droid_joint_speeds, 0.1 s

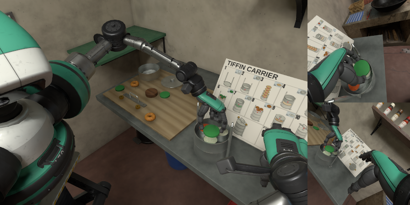R joints 84 7 -37 48 88 -75 -50, 651 38 278, 8 38 -92, 20 90 39, 96, tips 15 -12 123, 21 106 124, 4 106 125, -13 107 122, -28 104 102. L joints -42 115 40 105 99 -35 30, 545 258 152, -6 -25 -97, -99 15 2, 34, tips 15 -14 124, 15 -82 125, 6 -45 64, -10 -42 57, -22 -41 52. Torso joints 236. Base. Camera 483 -313 706, -19 78 -60, 98 16 -10

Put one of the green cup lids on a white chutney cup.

[0.00, 0.00, 0.00, 0.00, 0.00, 0.00, 0.00, 0.00, 0.000, 0.000, 0.000, 0.000, 0.000, 0.000, 0.000, 0.000, 0.000, 0.000, 0.000, 0.000, 0.000, 0.000, 0.000, -0.17, 0.07, -0.08, -0.03, -0.11, 0.23, 0.08, 0.80, 0.000, 0.000, 0.000, 0.000, 0.000, 0.000, 0.000, 0.000, 0.000, 0.000, 0.000, 0.000, 0.000, 0.000, 0.000, 0.000, 0.000, 0.000, 0.00]
